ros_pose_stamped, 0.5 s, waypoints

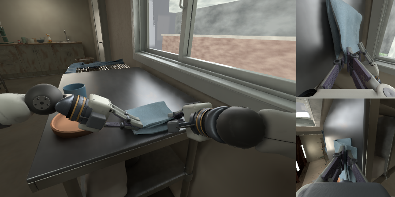R 537 83 34, 70 55 -47, -37 -28 -88, 5. L 455 194 35, 56 -66 -50, 33 -38 87, 5. Head 21 25. Camera 142 32 286, 85 32 -43, 35 -94 0
right_pose: {position: {x: 0.5368, y: 0.0835, z: 0.0337}, orientation: {x: -0.769, y: 0.377, z: -0.224, w: 0.464}}
right_gripper: {position: 0.0054}
left_pose: {position: {x: 0.4548, y: 0.1936, z: 0.0353}, orientation: {x: 0.812, y: 0.303, z: 0.172, w: 0.469}}
left_gripper: {position: 0.0051}
head: {pan: 0.360, tilt: 0.441}

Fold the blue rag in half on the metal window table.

right_pose: {position: {x: 0.5391, y: 0.0843, z: 0.0381}, orientation: {x: -0.769, y: 0.377, z: -0.224, w: 0.465}}
right_gripper: {position: 0.0196}
left_pose: {position: {x: 0.4564, y: 0.1913, z: 0.0403}, orientation: {x: 0.811, y: 0.304, z: 0.173, w: 0.469}}
left_gripper: {position: 0.0203}
